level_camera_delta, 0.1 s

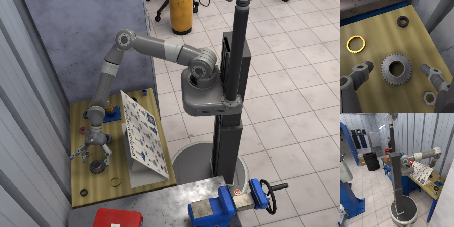R -486 1454 935, -12 82 -56, -98 0 22, 105, tips 0 -65 176, 30 124 157, 0 63 178, -30 125 156. Base. Camera 1513, -4 76 65, 100 6 0

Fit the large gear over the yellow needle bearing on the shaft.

R500521500500500500491t500504500i500500500m500497500r500500500
